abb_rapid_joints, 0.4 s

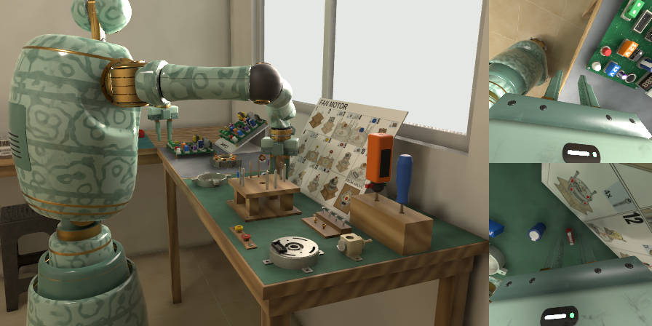R joints 105 53 -111 96 -114 85 -18, 527 -309 36, 0 0 -100, 59 -81 -1, 29. L joints 91 60 -83 123 120 -111 -1, 433 253 95, 0 0 -100, 99 -17 0, 32. Torso joints 238. Base. Camera -346 -1209 389, 61 75 -24, 77 -63 -1
T_ROB_R: MoveAbsJ [105.1,52.9,-110.6,95.9,-114.5,84.9,-18.0], vmax, fine, tool0;
T_ROB_R: g_MoveTo 28.6;
T_ROB_L: MoveAbsJ [90.8,59.6,-82.8,123.0,119.7,-111.0,-0.7], vmax, fine, tool0;
T_ROB_L: g_MoveTo 31.6;
Set_torso [237.9];
Set_base [0.0,0.0,0.0];

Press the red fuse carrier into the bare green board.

T_ROB_R: MoveAbsJ [103.0,52.4,-110.6,95.0,-114.9,82.9,-16.9], vmax, fine, tool0;
Set_base [-0.1,0.0,0.0];
